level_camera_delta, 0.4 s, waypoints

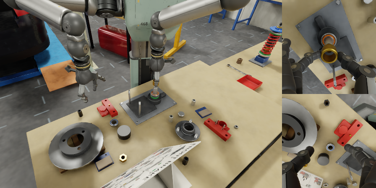R -229 516 570, -1 100 1, 28 -1 96, 63, tips 0 -41 145, 23 103 129, 0 40 146, -23 103 129. L 88 550 718, 3 100 -1, 2 -1 -100, 29, tips 0 24 145, 23 -82 144, 0 -22 146, -23 -82 144. Base. Camera 707, 1 67 74, 100 -1 0

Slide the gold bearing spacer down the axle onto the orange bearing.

R500500500500500500501t500500500i500499500r500499500 L500523501500500500486t500489497i500500500m500516495r500500500 B500500500
